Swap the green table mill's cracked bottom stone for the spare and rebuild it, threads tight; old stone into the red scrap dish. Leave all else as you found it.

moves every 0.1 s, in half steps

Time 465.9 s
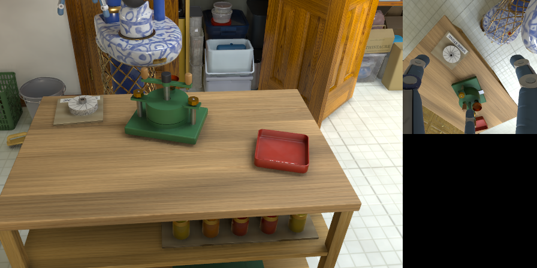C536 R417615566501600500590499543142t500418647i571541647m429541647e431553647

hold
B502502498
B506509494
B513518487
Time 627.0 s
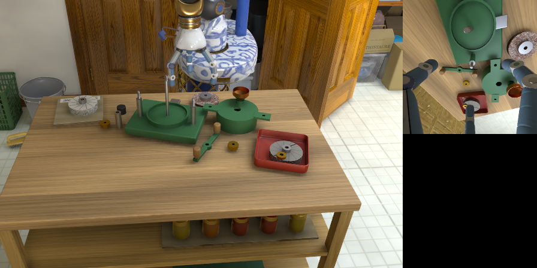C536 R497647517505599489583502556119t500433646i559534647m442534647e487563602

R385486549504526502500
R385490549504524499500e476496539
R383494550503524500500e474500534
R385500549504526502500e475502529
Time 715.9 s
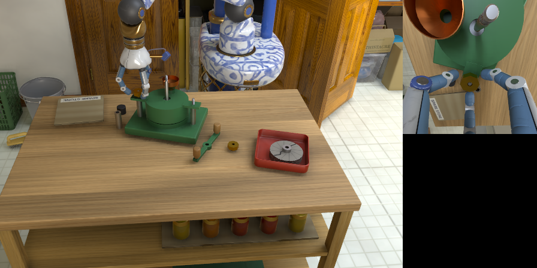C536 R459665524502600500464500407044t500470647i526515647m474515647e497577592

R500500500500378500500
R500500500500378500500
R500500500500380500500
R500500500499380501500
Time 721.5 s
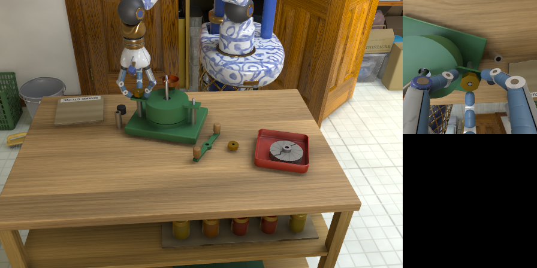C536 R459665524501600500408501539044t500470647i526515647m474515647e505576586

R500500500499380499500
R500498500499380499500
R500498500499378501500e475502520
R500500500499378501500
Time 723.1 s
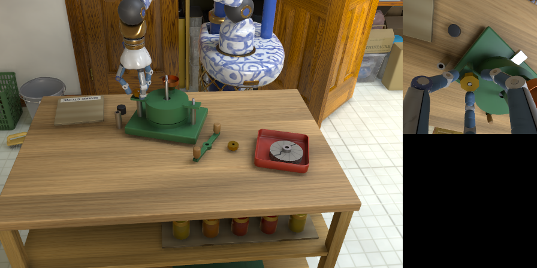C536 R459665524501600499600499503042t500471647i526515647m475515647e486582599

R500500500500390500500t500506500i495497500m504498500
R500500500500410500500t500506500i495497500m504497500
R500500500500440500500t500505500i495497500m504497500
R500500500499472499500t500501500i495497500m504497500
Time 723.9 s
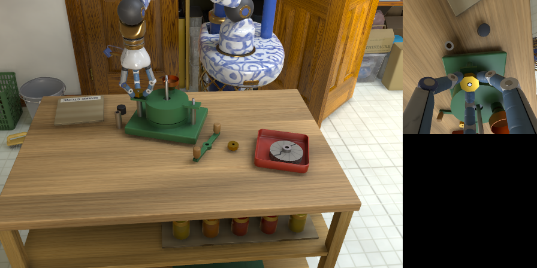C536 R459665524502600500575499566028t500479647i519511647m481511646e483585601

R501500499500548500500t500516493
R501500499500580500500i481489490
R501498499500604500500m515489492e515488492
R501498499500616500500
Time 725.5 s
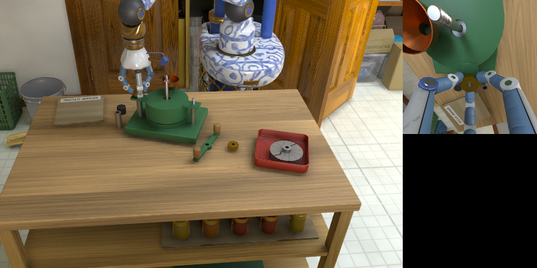C536 R459666524501600499421501438026t500479647i518511647m481511646e500576589

R500498503501622499500
R500498503500622500500
R501498501500620500500m515488491
R501498501501620499500
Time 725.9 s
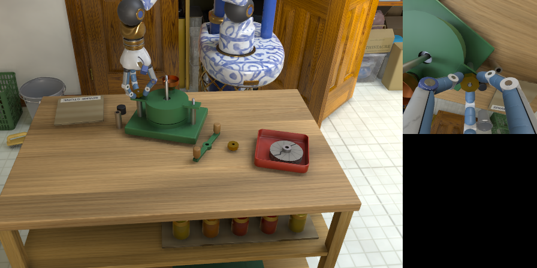C536 R459666524502600499403502522026t500479647i519511647m481511646e504576587

R501498501501622499500
R501498501503622500500
R503498503503620500500
R503498503501610499500t500508497i489494495m509493496
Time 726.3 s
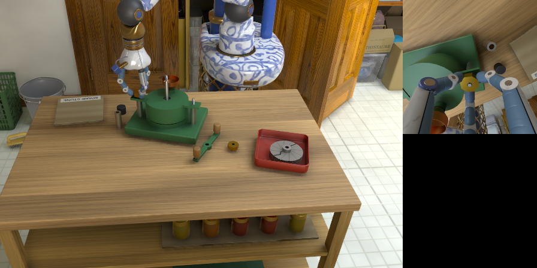C536 R458666524502600500457501590026t500479647i519511647m481511646e509576583

R503498500500588500500t500501500i499499500m501499500e512500492
R503498500500562500500t500499500i501501500m499501500
R503498500500530500500t500499500i501501500m499501500
Rt500498499i501501499m498500499
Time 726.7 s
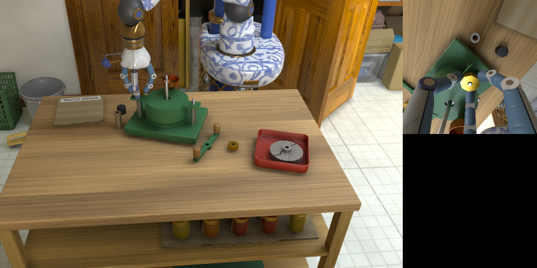C536 R459666524502600499503501600031t500477647i521512647m480512647e510576582

Rt500498499i501501499m497501499
Rt500493499i506504499m493503500
Rm495503501
R500500500500490500500t500495500i504502500
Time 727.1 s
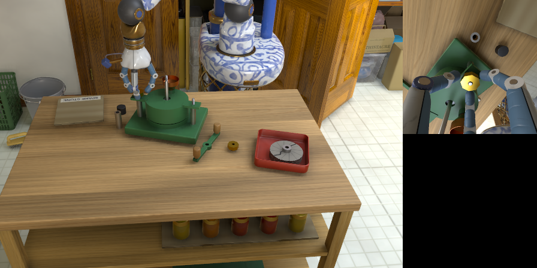C536 R459666524502600499503501600042t500472646i525515646m475515646e511576582

R499500501500458500500
R499500501500424500500
R500500500500400500500i499500500
R500498500499386501500
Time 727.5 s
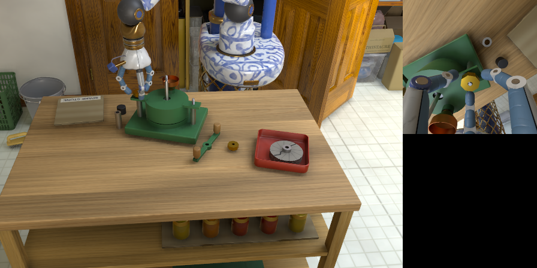C536 R459666524502600500455501589044t500470646i527515647m474515647e508576583

R500498500499380501500
R499500501499380501500e475498520
R500500500500380500500
R500500500500380500500
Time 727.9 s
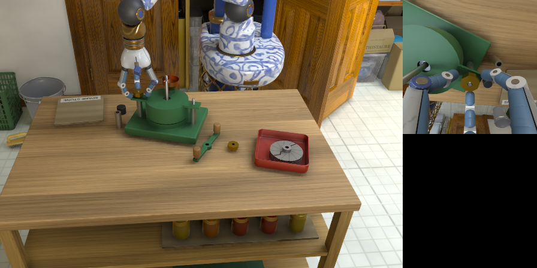C536 R459666524501600500402501522044t500470646i526515646m474515647e504575587

R500500500499378499500
R500500500499380499500
R499500501499380501500
R501500501499380501500
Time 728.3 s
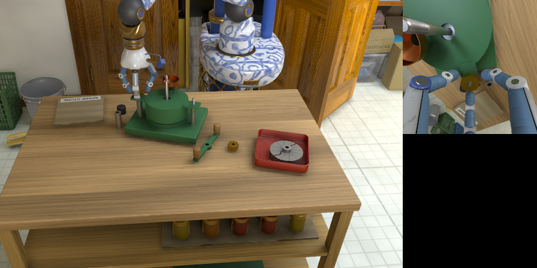C536 R459666524501600499422501437044t500470646i526515646m474515647e500576590

R501500501500380500500e475508517
R500500500500378500500
R499500499500380500500
R500500500500382500500
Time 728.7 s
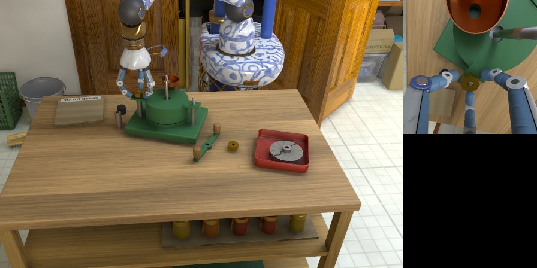C536 R459666524501600499500499400044t500470646i526515646m474515647e495577593

R500500500500380500500
R500500500500378500500
R500500500500380500500e472514517
R500500500499380499500
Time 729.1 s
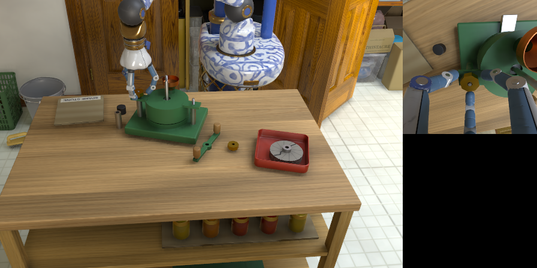C536 R459666524501600500578499437044t500470646i526515646m474515647e490580596

R500500500499380499500
R500500500500380500500t500503500i497498500m504497500
R503500500500380500500t500504500i496497500
R500500500500384500500t500504500m505497500
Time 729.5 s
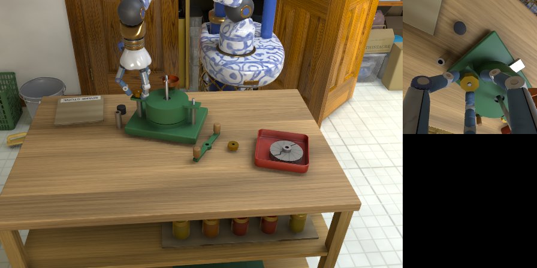C536 R459666524502600500598498520039t500472646i524514647m477514647e485583599

R500500500499406501500t500504500i496497500m505497500
R500500500499432501500t500504500i496498500m505497500e484512512
R501500501500464500500t500504500i496498500m505497499
Rt500504500i496498500m500500499
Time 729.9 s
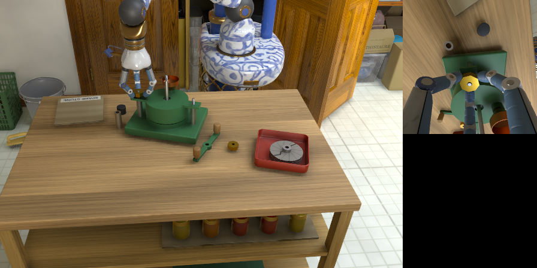C536 R459666524501600499575499566030t500476646i520512647m480511647e482585601

Rt500502499i497498499m504498498
Rt500514494i482489490m520489489
R500500500500512500500t500522488i472484481m530483480
R500500500500542500500m529483481
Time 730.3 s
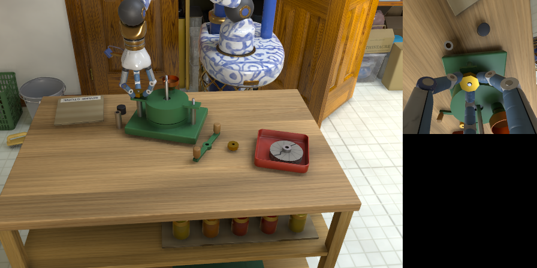C536 R459666524501600500577499564026t500478646i518511646m483511646e482585601

R500498500500574500500t500521489m527483482
R500498500500598500500t500523488i471483480m529481479
R500498500500612500500t500526485i468481476m532479475
R500498500500618500500t500529483i465479472m535478471
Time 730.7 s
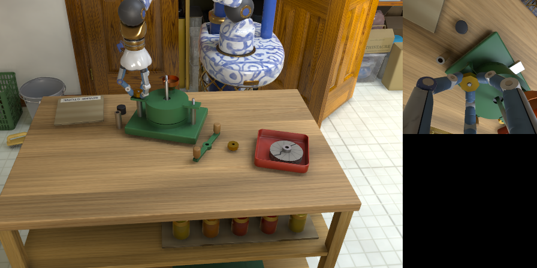C536 R459666524501600499600499503025t500479645i517511646m483511646e486582599

R499496501500620500500
R499496501501620499500
R499496501501618499500m535477471e516492488
R500496503500620500500
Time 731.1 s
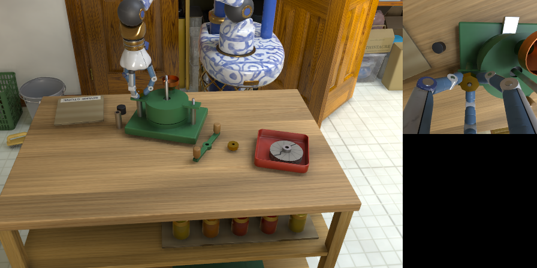C536 R459666524502600499566498425025t500479645i517511646m483511646e491579596

R501496501500620500500
R501496501501620499500
R501496501501620499500
R501496501503620500500
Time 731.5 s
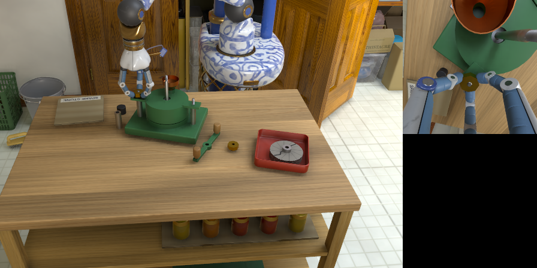C536 R459666524502600499484499401025t500479645i517511646m483511646e496577592

R501496501501620499500
R501496501500618500500e517494489
R503496503500618500500
R503496503501618499500
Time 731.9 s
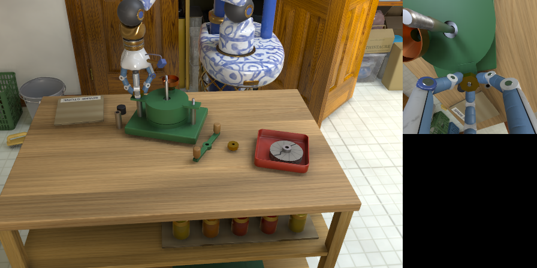C536 R458666524501600499413501450025t500479645i517511646m483511646e500576590

R501496501501618499500t500529482i466478471
R503496500501620499500
R503496500500614500500
R503496500500596500500
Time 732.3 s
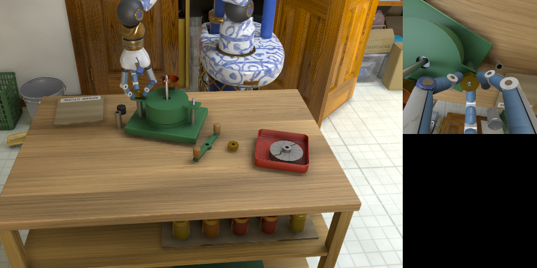C536 R458666524502600499406502533025t500479645i518509646m485512646e505576586

R503496500500578500500m532475472
R501496499501572499500e507500493
R503496497501570499500t500529483i464481472m531475473
R501496499500570500500t500528484i466482474m530475475
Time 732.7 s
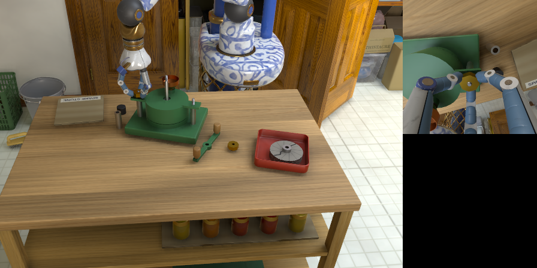C536 R459666525502600499438502578025t500479645i519509646m485512646e507576584

R501496499501570501500t500530482i464481471m531474472
R501496499500570500500
R500496497500564500500i462482471m530472472
R499496499500548500500i461484471m528471473
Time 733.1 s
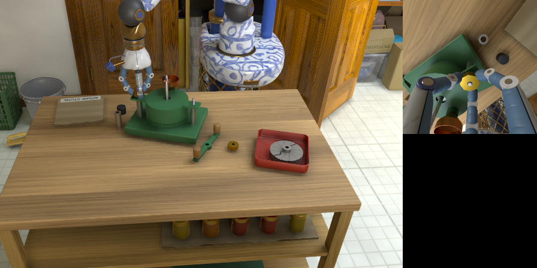C536 R459666525502600499482501598025t500479645i521506646m488514645e510576582

R499496499500532500500
R499496499500526500500i459487471m525468473
R500500500500494500500
Ri459488471m524466473
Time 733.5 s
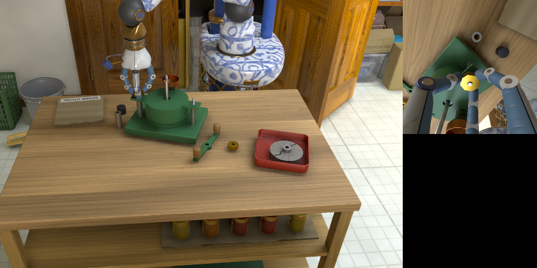C536 R459666524501600499494501600025t500479645i521506646m488514645e511576582

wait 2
Rt501530482i459488471m525466472
Rt501521489i471489483m519475483
Rt500505498i492498497m505494497
R500500500500500500500t500499500i501500500m500501500
Rt500499500i501501500m499501500
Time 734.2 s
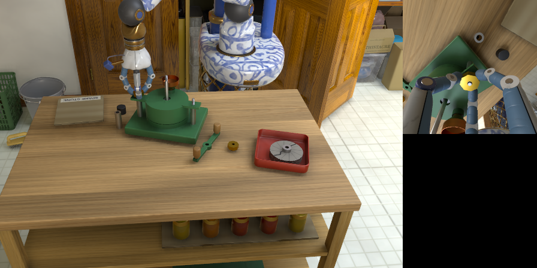C536 R459666525502600499489501599028t500477646i522507646m487515646e510576582

R500500500500498500500t500498500m498500500
Rt500498500i501501500m498500500
R500498500500498500500t500493500i505505500m490502500
R500498500500498500500t500493500i505507500m488502500
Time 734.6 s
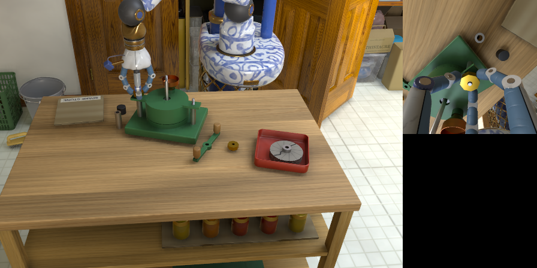C536 R459666524502600499488501599034t500474646i524509646m483516646e510576582

R500492500500498500500t500496500i503506500m490500500
R499474501
R500450500500494500500t500500501m498499501
R506420497500476500500
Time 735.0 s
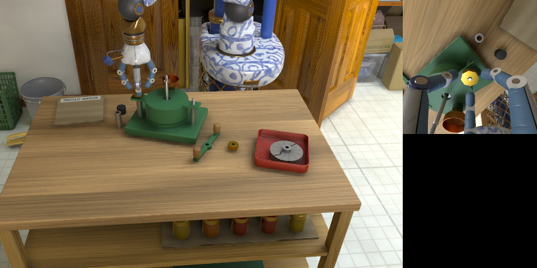C536 R459661524501600499486501599046t500469646i527515646m474516646e511574583

R520402492500454500500
R545404481500432500500i500501500
R569424469500418500500
R593462456500410500500
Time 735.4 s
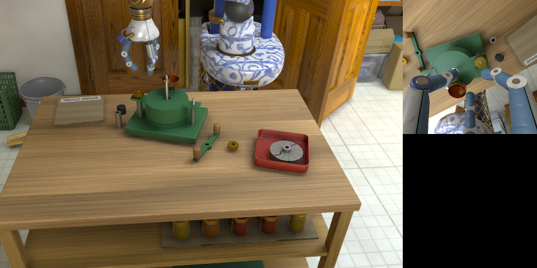C536 R468642521501600499443502582046t500469647i527515646m473516647e515569587

R609494447500406500500
R611524447500406500500
R608544450500406500500
R604556451499406499500
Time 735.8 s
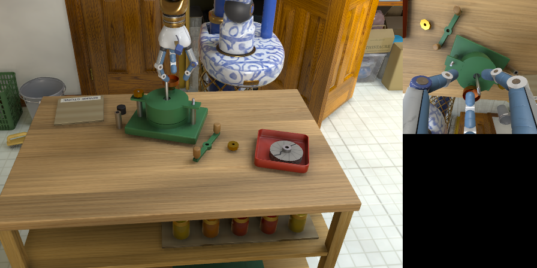C536 R492645510501600500403501525046t500469647i527516646m473516647e522568585

R600564452499408499500e508516476
R597570452497406500500
R593574453497406500500
R591578457497406500500
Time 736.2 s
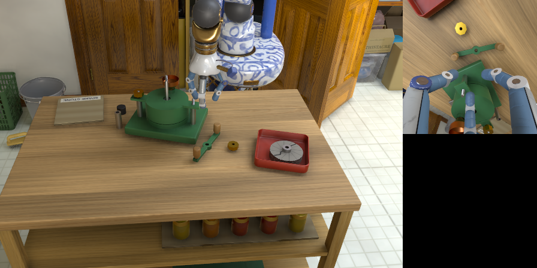C536 R513660501501600500409501458046t500469647i527516646m473516647e524573578

R587582459497408500500
R578584461499418501500
R565578468500436500500
R543564479499462499500
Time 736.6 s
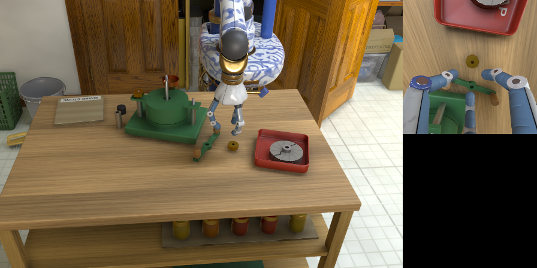C536 R530678493501600500449501414046t500469647i527516646m473516647e527582569

R520540490497486500500
R509518498
hold
hold
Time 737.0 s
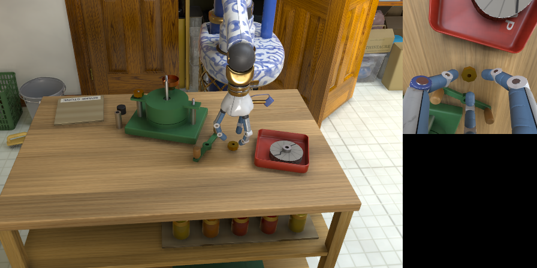C536 R533683492501600499455500411046t500469647i527516646m473516647e528585566

hold
hold
R496512501
R494524503501498499500
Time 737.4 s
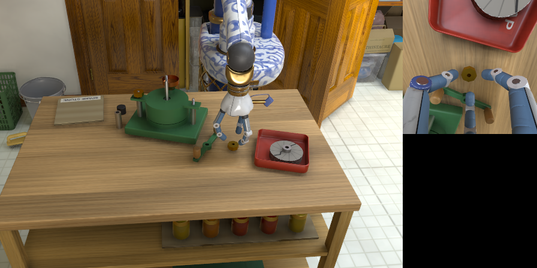C536 R533684492501600499455500411046t500469647i527516646m473516647e528585566

R494534503501496499500
R499534501500496500500
R501528501
R503516500500498500500t500504500i498499501m503498500
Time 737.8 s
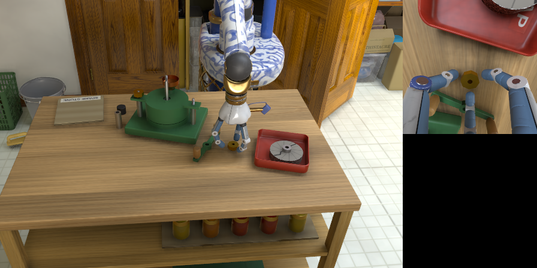C536 R532691492502600500457500410046t500469647i527516646m473516647e527588564

R500506500t500509500i493496501m508495500
R500500500500502500500t500512500i490494500m510493500
Rt500506500i493496500m505497500
R500500500500502500500t500505499i494497499m505497499
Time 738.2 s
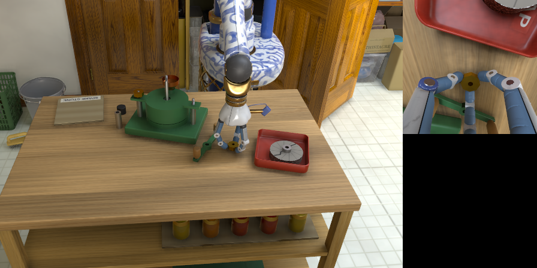C536 R532692492502600500456501410030t500478647i521512647m480511647e527589564

R500500500500502500500t500506498i493496497m507496497
R500500500500502500500t500514494i483490491m517490491
R500500500500502500500t500521489i475485484m526485484
Rt500522488i474484483m526485483
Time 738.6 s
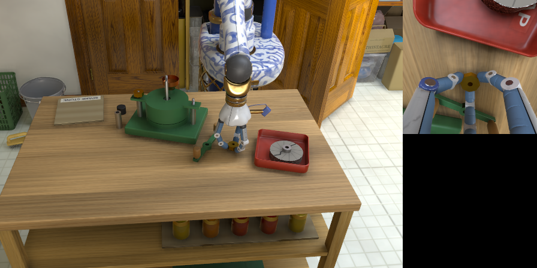C536 R532692492502600500455501411026t500480647i519512646m482511646e527589564

hold
Rm525484483
R500496500
R499486501
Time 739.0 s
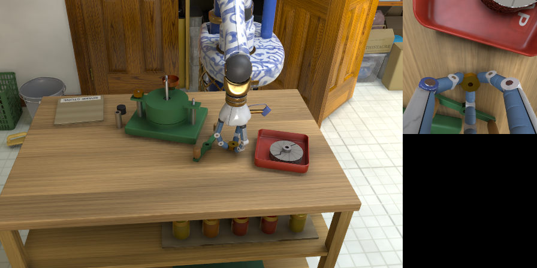C536 R532691492502600500455501411026t500480646i519512646m483511646e527589564

R499472501500496500500
R499454501499472501500e487482515
R497440503499442501500e481478520
R493434507500414500500
